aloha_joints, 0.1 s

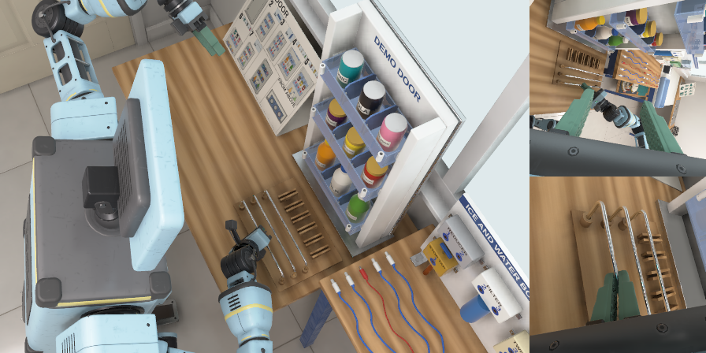R joints 75 19 -98 106 18 -44 -10, 405 100 71, 38 63 -67, 74 22 63, 5. L joints 106 107 -53 117 136 -73 44, 342 411 513, 53 -60 -60, 18 -61 77, 59. Torso joints 461. Base. Camera 253 -499 1712, 11 42 -90, 98 -18 4
[1.848, 1.871, -0.922, 2.047, 2.366, -1.276, 0.766, 0.54, 1.306, 0.339, -1.704, 1.846, 0.318, -0.776, -0.167, 0.04, 0.461, 0.000, 0.000, 0.000]

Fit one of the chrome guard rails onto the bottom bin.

[1.848, 1.872, -0.922, 2.047, 2.366, -1.276, 0.765, 0.54, 1.339, 0.346, -1.691, 1.892, 0.356, -0.814, -0.169, 0.00, 0.461, 0.000, 0.000, 0.000]
